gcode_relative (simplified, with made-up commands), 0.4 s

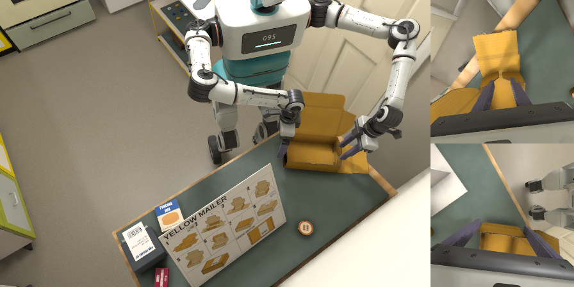R 427 -11 923, 0 -1 -100, -94 34 0, 124. L 517 230 883, -8 -25 -97, 94 -33 1, 45. Base. Camera 944 -375 1961, -48 9 -87, 24 97 -3

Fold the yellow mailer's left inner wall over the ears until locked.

T1 G91 G1 X-1.2 Y-9.8 Z10.2 A0.0 B0.1 C0.2 S128.0
T2 G91 G1 X0.0 Y0.0 Z0.0 A0.0 B0.0 C0.0 S46.4
